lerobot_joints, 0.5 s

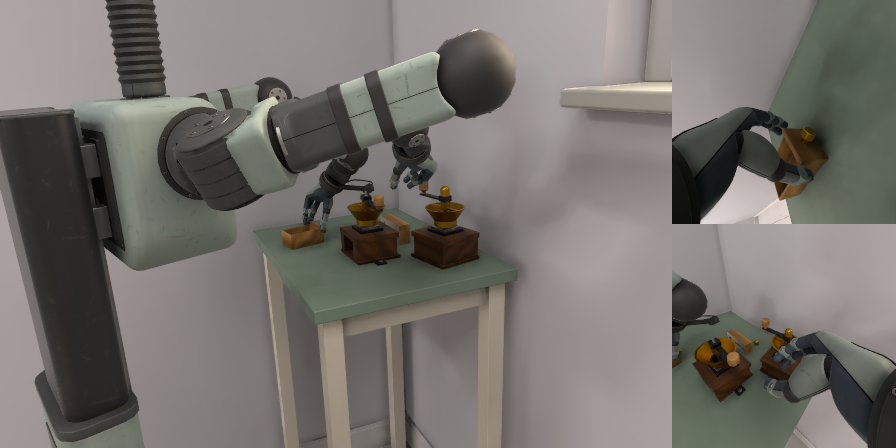R joints 115 50 69 122 36 16 -4, 504 -65 204, 2 65 -76, 100 -4 -1, 25, tips 13 21 104, 20 58 105, 5 58 105, -8 34 55. L joints 104 -7 10 58 70 -42 34, 531 291 44, -34 5 -94, -13 -99 -1, 65, tips 13 -2 105, 20 -80 106, 5 -79 105, -8 -34 55. Torso joints 759. Base. Camera -209 -808 429, 57 77 -28, 79 -61 -7
{"right_j1.pos": 115.5, "right_j2.pos": 49.9, "right_j3.pos": 69.1, "right_j4.pos": 122.4, "right_j5.pos": 36.4, "right_j6.pos": 15.6, "right_j7.pos": -4.4, "right_grip.pos": 31, "right_thumb_x.pos": 12.6, "right_thumb_y.pos": 20.7, "right_thumb_z.pos": 103.9, "right_index_x.pos": 20.4, "right_index_y.pos": 58.2, "right_index_z.pos": 105.3, "right_middle_x.pos": 5.3, "right_middle_y.pos": 57.9, "right_middle_z.pos": 105.3, "right_ring_x.pos": -8.2, "right_ring_y.pos": 33.9, "right_ring_z.pos": 55.3, "left_j1.pos": 104.0, "left_j2.pos": -6.8, "left_j3.pos": 9.9, "left_j4.pos": 58.3, "left_j5.pos": 70.1, "left_j6.pos": -42.1, "left_j7.pos": 34.4, "left_grip.pos": 80, "left_thumb_x.pos": 12.6, "left_thumb_y.pos": -2.1, "left_thumb_z.pos": 105.1, "left_index_x.pos": 19.6, "left_index_y.pos": -80.0, "left_index_z.pos": 105.9, "left_middle_x.pos": 5.4, "left_middle_y.pos": -78.6, "left_middle_z.pos": 105.3, "left_ring_x.pos": -8.4, "left_ring_y.pos": -33.7, "left_ring_z.pos": 54.9, "t1.pos": 758.7, "forward.pos": 0.0, "left.pos": 0.0, "turn_left.pos": 0.0}

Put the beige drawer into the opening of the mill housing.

{"right_j1.pos": 115.5, "right_j2.pos": 49.9, "right_j3.pos": 69.1, "right_j4.pos": 122.4, "right_j5.pos": 36.4, "right_j6.pos": 15.6, "right_j7.pos": -4.4, "right_grip.pos": 31, "right_thumb_x.pos": 12.7, "right_thumb_y.pos": 20.6, "right_thumb_z.pos": 104.0, "right_index_x.pos": 20.3, "right_index_y.pos": 58.1, "right_index_z.pos": 105.3, "right_middle_x.pos": 5.2, "right_middle_y.pos": 57.5, "right_middle_z.pos": 105.4, "right_ring_x.pos": -8.2, "right_ring_y.pos": 33.4, "right_ring_z.pos": 55.1, "left_j1.pos": 103.3, "left_j2.pos": -6.1, "left_j3.pos": 11.8, "left_j4.pos": 60.4, "left_j5.pos": 69.6, "left_j6.pos": -39.5, "left_j7.pos": 37.0, "left_grip.pos": 79, "left_thumb_x.pos": 12.6, "left_thumb_y.pos": 0.0, "left_thumb_z.pos": 104.1, "left_index_x.pos": 19.7, "left_index_y.pos": -79.5, "left_index_z.pos": 105.9, "left_middle_x.pos": 5.3, "left_middle_y.pos": -78.9, "left_middle_z.pos": 105.2, "left_ring_x.pos": -8.4, "left_ring_y.pos": -33.2, "left_ring_z.pos": 55.2, "t1.pos": 758.8, "forward.pos": 0.0, "left.pos": 0.1, "turn_left.pos": 0.0}
